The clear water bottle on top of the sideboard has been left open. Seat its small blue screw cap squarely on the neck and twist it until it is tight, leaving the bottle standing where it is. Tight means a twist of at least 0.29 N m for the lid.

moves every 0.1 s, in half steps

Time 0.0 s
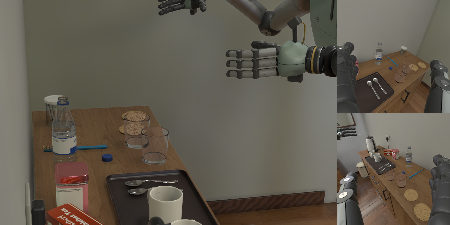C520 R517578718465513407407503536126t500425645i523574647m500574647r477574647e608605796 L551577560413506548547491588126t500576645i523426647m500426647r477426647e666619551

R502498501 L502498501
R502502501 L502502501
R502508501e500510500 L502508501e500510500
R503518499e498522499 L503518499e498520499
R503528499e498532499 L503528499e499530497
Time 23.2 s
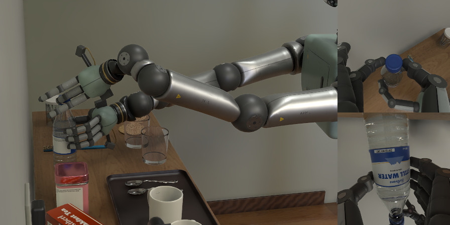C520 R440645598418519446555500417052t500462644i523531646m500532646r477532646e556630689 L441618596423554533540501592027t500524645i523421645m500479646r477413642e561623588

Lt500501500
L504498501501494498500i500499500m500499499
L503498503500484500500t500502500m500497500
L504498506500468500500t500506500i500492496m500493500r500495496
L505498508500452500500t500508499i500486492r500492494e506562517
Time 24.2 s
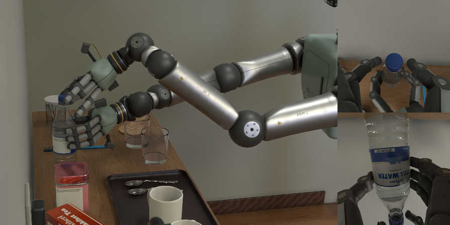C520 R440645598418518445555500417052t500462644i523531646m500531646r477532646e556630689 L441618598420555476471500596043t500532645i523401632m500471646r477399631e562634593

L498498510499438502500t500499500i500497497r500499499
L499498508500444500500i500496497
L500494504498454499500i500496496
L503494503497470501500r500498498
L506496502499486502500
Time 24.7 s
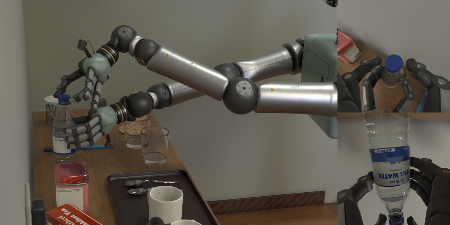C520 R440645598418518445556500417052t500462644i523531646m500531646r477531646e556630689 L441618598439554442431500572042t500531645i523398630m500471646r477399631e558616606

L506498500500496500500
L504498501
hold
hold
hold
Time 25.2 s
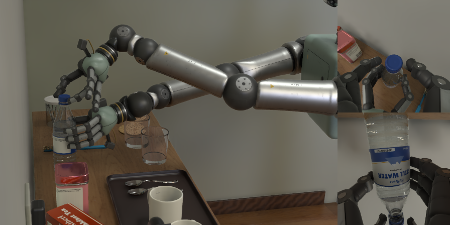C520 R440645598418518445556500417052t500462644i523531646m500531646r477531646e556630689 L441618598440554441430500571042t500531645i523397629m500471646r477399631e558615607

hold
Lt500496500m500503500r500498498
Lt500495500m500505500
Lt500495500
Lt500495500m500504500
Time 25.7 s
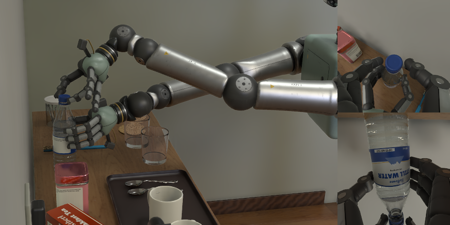C520 R440645598418518445556500417052t500462644i523531646m500531646r477531646e556630689 L441618598440555441430500571035t500527645i523397629m500475646r477400631e558615607

Lt500495500m500504500
Lt500498500m500501500
L504500500500504500500t500492498i500502502m500512497r500499499
L504500500500512500500t500480492i500504503m500530487r500501501
L505500498500526500500t500469485i500506505m500543475r500504503
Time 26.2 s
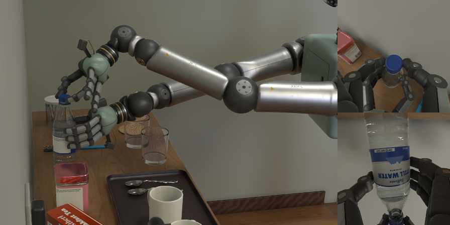C520 R440645598418518445555500417052t500462644i523531646m500531646r477531646e556630689 L441618598438555444433500574026t500523645i523399630m500480646r477401632e558617605

L507500498500540500500i500506505r500506505
L508498497500550500500t500472487i500506505m500538479r500507505e515568444
L506498496500554500500t500475489i500506505m500536481r500506505
L505498493500556500500t500476490i500507505m500535482r500506504
L504498495502558501500i500507504m500534483r500506504e509536493
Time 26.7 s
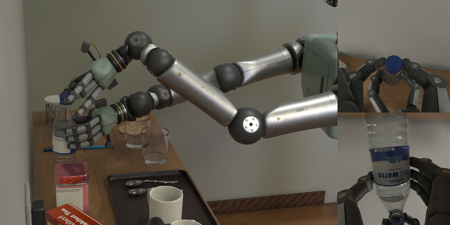C520 R440645598418518445556500417052t500462644i523531646m500532646r477531646e556630689 L441618597420555476472501596024t500522644i523407637m500480645r477409639e562635593

L504498495502558501500t500477490i500507504
L503498493500558500500t500477491i500507504m500533484r500504502
L500498494500556500500i500507504
L501500496501554498500i500507504m500532485r500503501
L503498499501544498500t500478491i500507503m500531485r500504502
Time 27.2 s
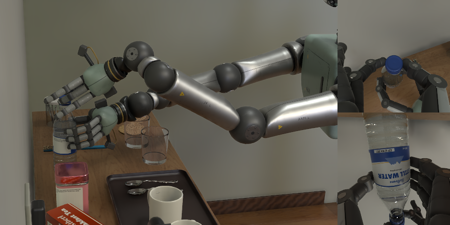C520 R440645597418518445556501417052t500462644i523531646m500532646r477532646e556630689 L441619596419554520524500597024t500522644i523418643m500481645r477415642e561631592

L502498501500532500500t500483494i500503501m500524490
L504498501500518500500t500494498i500499499m500509497r500499500
L504498501500508500500t500501500i500495498m500500501
Lm500499500
L504498501501498498500r500499499
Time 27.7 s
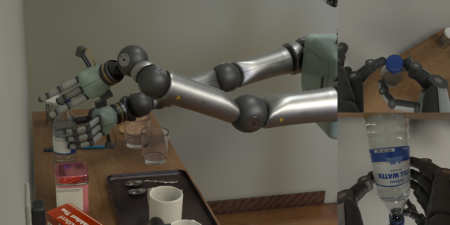C520 R440645598418519446555501417052t500462644i523531646m500532646r477532646e556630689 L441618596423554533540501592028t500525645i523417643m500479646r477415642e561623589

L506498502501492498500t500500499m500499499
L505498504500484500500t500501499m500497499
L504498506498468499500t500505500i500494496m500493500r500494496
L503496508498452499500t500506500i500488492m500493501r500488492
L504496512500444500500t500506500i500487491r500487491
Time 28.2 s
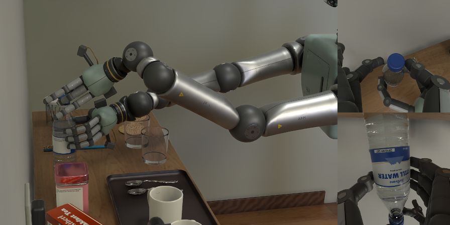C520 R439645598418519446555500417052t500462644i523531646m500532646r477532646e556630689 L441619596418555514517500599038t500529645i523412640m500474646r477411639e561633593

L505496515500440500500t500504500i500487491m500497501r500489492e508528497
L503498514499438502500t500501500i500491493r500492494e502498490
L501498513499436502500t500499500e493466495
L500498511500436500500i500497498
L498498510498438499500r500499499
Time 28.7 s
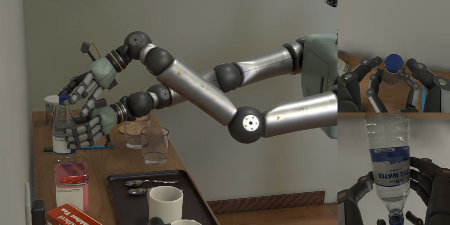C520 R440645598418518445555500417052t500462644i523531646m500532646r477531646e556630689 L441619598424555466459499591043t500532645i523399630m500471647r477398630e561631593

L499496508498444499500
L500494504497454501500
L503494503497472501500
L506496502499486502500r500498498
hold
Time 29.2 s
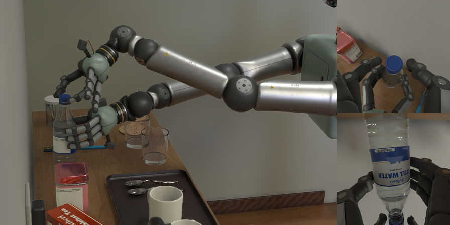C520 R440645598418518445556500417052t500462644i523531646m500532646r477531646e556630689 L441618598440554441430500571043t500532645i523398629m500471647r477399631e558615606

hold
hold
hold
hold
hold
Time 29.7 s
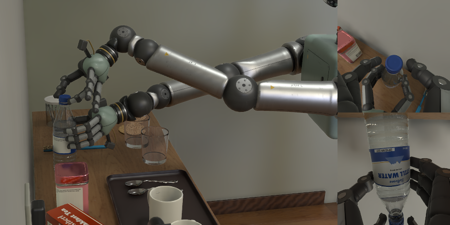C520 R440645598418518445556500417052t500462644i523531646m500532646r477531646e556630689 L441618598440554441430499571043t500532645i523398629m500471647r477399631e558616607

hold
L505498504
hold
hold
hold
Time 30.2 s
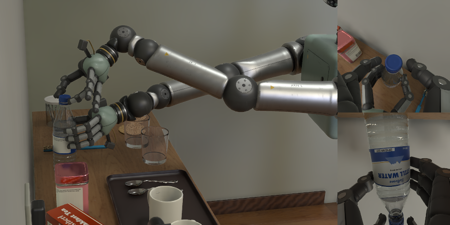C520 R440645598418518445556500417052t500462644i523531646m500532646r477531646e556630689 L441618598440554441430499571043t500532645i523398629m500471647r477399631e558616607

L504498501499500497500t500497500m500504500r500498498
Lt500494500m500505500
L506496502500500500500t500491500m500505500
Lt500496500m500505500
Lt500496500m500505500
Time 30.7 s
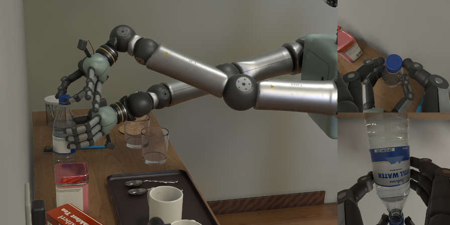C520 R440645598418518445556500417052t500462644i523531646m500532646r477531646e556630689 L441618598441555441430500571031t500525645i523398629m500477647r477400631e558615607

Lm500505499r500498498
L504498500499504502500t500486496i500503502m500521492r500500499
L504498500500512500500t500475490i500505505m500537481r500503502
L504500500500526500500t500469485i500506505m500542474r500505504
L507498498500540500500t500472487i500506505m500538478r500505504
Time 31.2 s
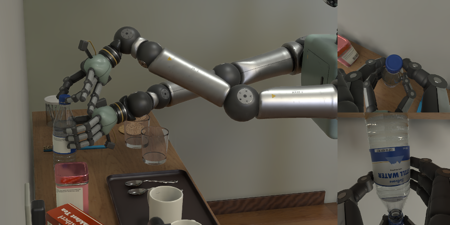C520 R440645598418518445555500417052t500462644i523531646m500532646r477531646e556630689 L441619598433554450440500580024t500522644i523403634m500481645r477407637e559621601

L508498497502550501500t500474489i500506505m500536481r500504503
L507498494502556501500t500477490i500507505m500534483r500503502
L505498493500556500500t500478491i500507505m500532484e514552480
L504498495500556500500m500531486r500501501e508532495
L504498495500556500500t500480493i500505503m500528488
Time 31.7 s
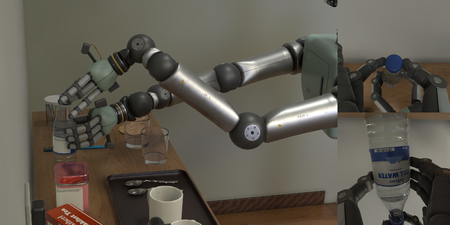C520 R440645597418518445556500417052t500462644i523531646m500532646r477531646e556630689 L441619597417555490488500599024t500522644i523411640m500480646r477412641e562637593

L502498494502556501500
L501498492502556501500t500481493
L502498494500554500500i500503501m500527488
L501498496501546498500t500484494i500503502m500523491
L503498499501534498500t500488496i500502501m500516494
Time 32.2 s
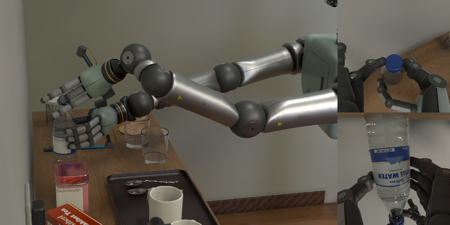C520 R440645598418519446555501417052t500462644i523531646m500532646r477532646e556630689 L441619596421554529535500594025t500523644i523416643m500480646r477411640e561628592

L504498501500518500500t500496499i500499500m500506499
Lt500501500i500498499m500500501
L504498501m500499500
hold
L504498501501494498500t500500499m500499499
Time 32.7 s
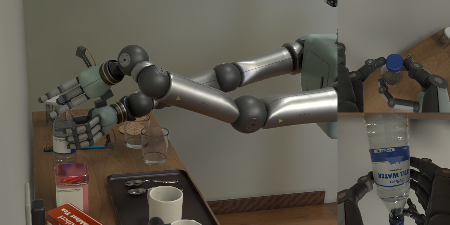C520 R440645598418518446555500417052t500462644i523531646m500532646r477532646e556630689 L441619596423554533539500592029t500525645i523414642m500479646r477411640e561624590

L504498501501484498500t500502500m500497500
L504498506500468500500t500506499i500494496m500493500r500496497
L505496508499452502500t500507500i500491494r500493495
L506496513499442502500t500507500i500490493m500494501r500493495e509552505
L505496515500438500500t500502500i500491493m500497500r500492494
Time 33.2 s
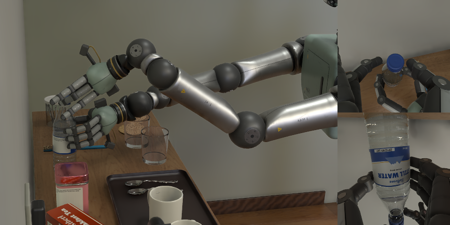C520 R440645598418519445555500417052t500462644i523531646m500532646r477531646e556630689 L441619597416555500500500600043t500532645i523406636m500472647r477405636e562637594

L502496511500436500500i500492493
L499498513497438501500i500493494m500499500r500495496
L500498511497438501500t500499500r500496496
Ri500489498m500489499 L501498509500442500500r500496497
L502496507500456500500
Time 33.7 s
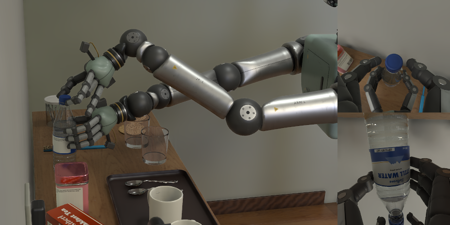C520 R440645598418518445556500417052t500462644i523531646m500532646r477531646e556630689 L441619598429555456447499585044t500532645i523398630m500471647r477399630e560628596

L500494504497470501500
L501496503497486501500
L504496501500496500500
hold
hold
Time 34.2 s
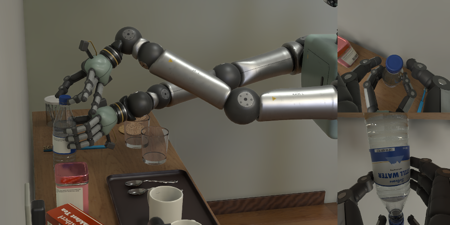C520 R440645598418518445556500417052t500462644i523532646m500532646r477531646e556630689 L441618598434555449439500579043t500532645i523398630m500471647r477398629e559622600

L503498503
hold
Lt500497500m500503500
Lt500495500m500505500
L505498504
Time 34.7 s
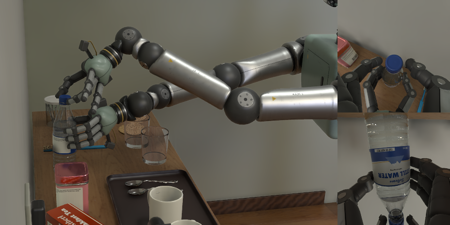C520 R440645598418518445556500417052t500462644i523532646m500532646r477531646e556630689 L441618598434555449439500579038t500529645i523398630m500474647r477398629e559622600

Lt500496500m500505500
Lt500496500m500505500
Lt500496500m500505500
Lt500496500m500505500
Lt500496500m500501500
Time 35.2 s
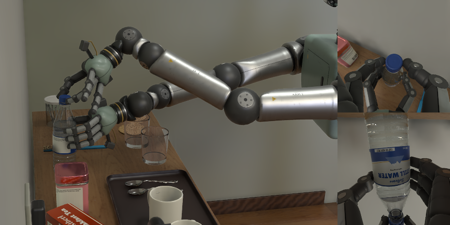C520 R440645598418518445556500417052t500462644i523532646m500532646r477531646e556630689 L441618598434555449439500579028t500525645i523398630m500478647r477398629e559622600

L504498501500504500500t500494499m500510497r500501501
L504498501500512500500t500482493i500505504m500529487r500505504
L503500499500526500500t500471486i500506505m500544473r500506505
L503498497500540500500t500468483i500506505m500546470r500506505
L504498495500550500500t500467483i500506505r500506505e513552471
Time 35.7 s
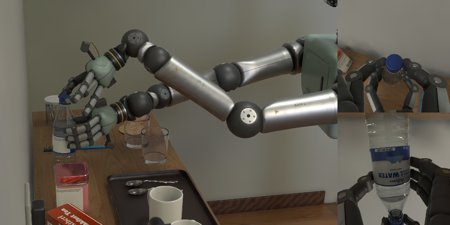C520 R440645598418518446555500417052t500462644i523532646m500532646r477531646e556630689 L441619598424555466459500591024t500522644i523404634m500481645r477403634e560630595

L503496493500554500500i500506505r500506505
L501496492502550501500t500468484i500507505r500507505
L501496496501546503500i500507504r500506504
L501496496499542502500
L501496496500538500500i500505503m500545472r500504502
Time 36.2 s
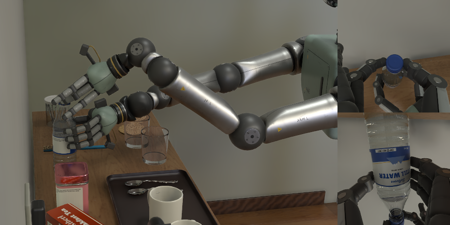C520 R439645598418519446555500416052t500462644i523532646m500532647r477532646e556630689 L441619597416554501501500600023t500523645i523413640m500482644r477412640e562638594

L503496499500530500500i500507504m500544473r500504502
L502496501500520500500
L503496503500514500500t500466482m500542475r500505502
L503496503
Li500502501r500505502
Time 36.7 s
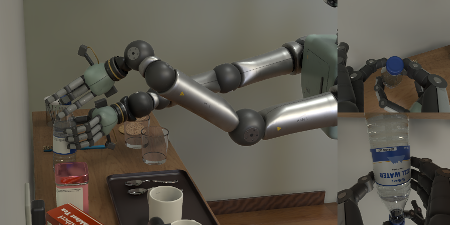C520 R440645598418518446555500416052t500463644i523532647m500532647r477532646e556630689 L441619597417554512514500599022t500523645i523419644m500483644r477419643e562635594

Lr500504502
hold
hold
hold
L504496501
